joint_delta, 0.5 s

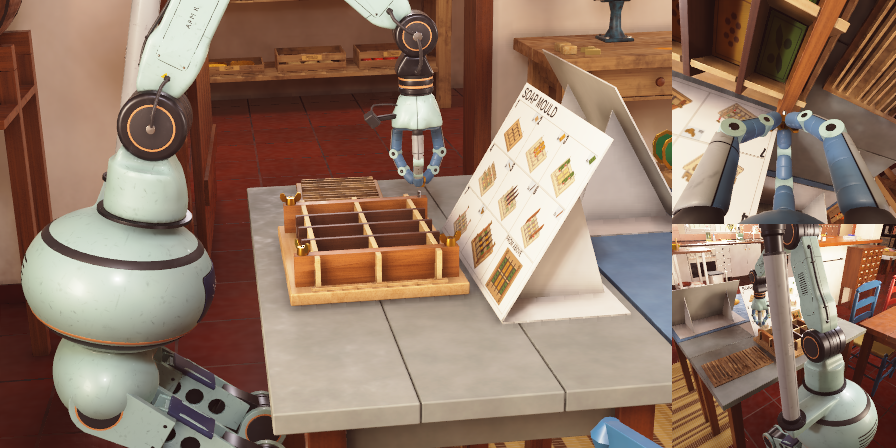R joints 4 9 112 0 47 -86, 412 -32 109, 1 -1 -100, 14 99 -1, 9, tips 0 -12 146, 9 5 146, -13 8 147. Torso joints 159. Base. Camera 97 -1826 622, 9 95 -31, 99 -10 -3

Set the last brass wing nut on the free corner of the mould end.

R495502517492471510491t500512494i488494493m516489491 B500500500
